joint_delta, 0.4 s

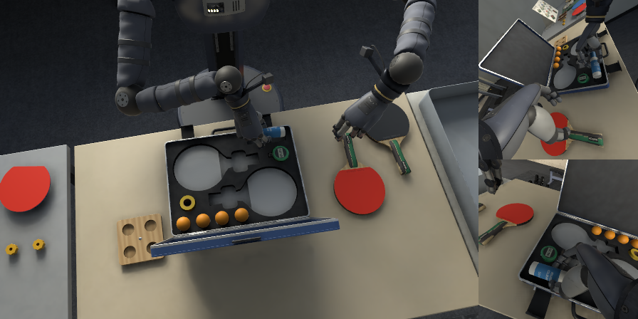R joints 54 17 -66 114 35 -88 89, 463 73 70, -13 41 -90, 99 0 -14, 24, tips 15 25 124, 23 64 125, 6 66 125, -10 42 56, -22 42 51. L joints 89 67 -80 97 110 -67 -33, 530 290 174, 0 0 -100, -49 87 0, 55, tips 15 -12 124, 24 -82 126, 6 -82 126, -10 -40 66, -22 -39 60. Torso joints 623. Base. Camera 985 -53 1138, -39 3 -92, 13 99 -2

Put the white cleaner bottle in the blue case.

R489496488491477509504485t501511497i499494498m499496498r500500500l501500500 Lt500500500i500501500m500500500r500500500l500500500 B500500500
